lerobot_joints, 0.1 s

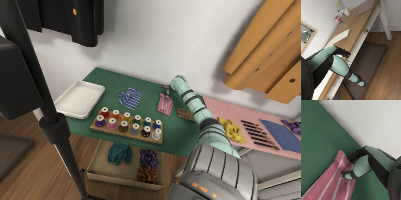R joints 2 64 34 77 63 -83 63, 401 -748 21, 0 0 -100, 45 -89 0, 44, tips 13 11 104, 18 68 105, 3 68 105. L joints 90 63 -56 95 87 -97 90, 666 220 168, 0 0 -100, -99 -16 0, 81, tips 13 10 103, 18 -89 104, 3 -89 105. Torso joints 112. Base. Head -55 30. Camera 211 -76 500, 31 -71 -63, -78 -57 26
{"right_j1.pos": 2.4, "right_j2.pos": 64.4, "right_j3.pos": 34.3, "right_j4.pos": 76.9, "right_j5.pos": 62.6, "right_j6.pos": -82.6, "right_j7.pos": 63.3, "right_grip.pos": 55, "right_thumb_x.pos": 12.7, "right_thumb_y.pos": 10.8, "right_thumb_z.pos": 104.5, "right_index_x.pos": 17.6, "right_index_y.pos": 67.8, "right_index_z.pos": 105.4, "right_middle_x.pos": 3.2, "right_middle_y.pos": 67.5, "right_middle_z.pos": 104.8, "left_j1.pos": 90.0, "left_j2.pos": 63.0, "left_j3.pos": -55.5, "left_j4.pos": 94.5, "left_j5.pos": 87.3, "left_j6.pos": -97.0, "left_j7.pos": 89.9, "left_grip.pos": 100, "left_thumb_x.pos": 12.7, "left_thumb_y.pos": 10.3, "left_thumb_z.pos": 103.3, "left_index_x.pos": 17.8, "left_index_y.pos": -89.0, "left_index_z.pos": 104.3, "left_middle_x.pos": 3.4, "left_middle_y.pos": -89.5, "left_middle_z.pos": 105.3, "t1.pos": 112.2, "forward.pos": 0.0, "left.pos": 0.0, "turn_left.pos": 0.0, "pan.pos": -55.1, "tilt.pos": 29.9}

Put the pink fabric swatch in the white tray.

{"right_j1.pos": 2.7, "right_j2.pos": 64.1, "right_j3.pos": 33.9, "right_j4.pos": 76.5, "right_j5.pos": 62.2, "right_j6.pos": -82.0, "right_j7.pos": 63.1, "right_grip.pos": 55, "right_thumb_x.pos": 12.6, "right_thumb_y.pos": 10.9, "right_thumb_z.pos": 104.5, "right_index_x.pos": 17.3, "right_index_y.pos": 68.2, "right_index_z.pos": 105.4, "right_middle_x.pos": 3.3, "right_middle_y.pos": 67.2, "right_middle_z.pos": 105.4, "left_j1.pos": 90.0, "left_j2.pos": 63.0, "left_j3.pos": -55.5, "left_j4.pos": 94.5, "left_j5.pos": 87.3, "left_j6.pos": -97.0, "left_j7.pos": 89.9, "left_grip.pos": 100, "left_thumb_x.pos": 12.7, "left_thumb_y.pos": 10.3, "left_thumb_z.pos": 103.3, "left_index_x.pos": 17.8, "left_index_y.pos": -89.0, "left_index_z.pos": 104.3, "left_middle_x.pos": 3.4, "left_middle_y.pos": -89.5, "left_middle_z.pos": 105.3, "t1.pos": 112.3, "forward.pos": 0.0, "left.pos": -0.1, "turn_left.pos": 0.0, "pan.pos": -55.0, "tilt.pos": 29.9}
